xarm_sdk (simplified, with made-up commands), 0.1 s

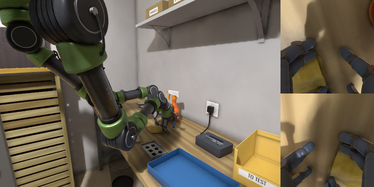R 666 -111 825, 19 -5 -98, -97 14 -20, 44, tips 0 -31 145, 12 30 147, -12 30 147. L 711 -21 819, 5 2 -100, 71 -70 3, 44, tips 0 31 145, 12 -30 146, -12 -29 146. Camera -73 -571 1237, 70 67 -22, 69 -73 -2
right.set_servo_cartesian([665.7, -110.9, 824.5, -168.5, -1.0, -98.6])
right.set_gripper_position(297)
right.move_thumb(0.0, -31.2, 145.4)
right.move_index(11.5, 29.9, 146.5)
right.move_middle(-11.5, 30.1, 146.9)
left.set_servo_cartesian([711.0, -20.7, 819.4, 178.5, -2.9, 45.3])
left.set_gripper_position(296)
left.move_thumb(0.0, 31.2, 145.4)
left.move_index(11.5, -30.4, 146.4)
left.move_middle(-11.5, -29.0, 146.5)

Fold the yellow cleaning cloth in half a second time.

right.set_servo_cartesian([665.1, -110.1, 834.5, -168.4, -1.1, -98.7])
right.set_gripper_position(305)
right.move_thumb(0.0, -30.9, 145.8)
right.move_index(11.5, 30.2, 146.6)
right.move_middle(-11.5, 32.2, 147.5)
left.set_servo_cartesian([711.9, -21.8, 825.2, 178.1, -3.0, 45.3])
left.set_gripper_position(303)
left.move_thumb(0.0, 31.7, 145.2)
left.move_index(11.5, -30.9, 146.4)
left.move_middle(-11.5, -31.4, 147.1)
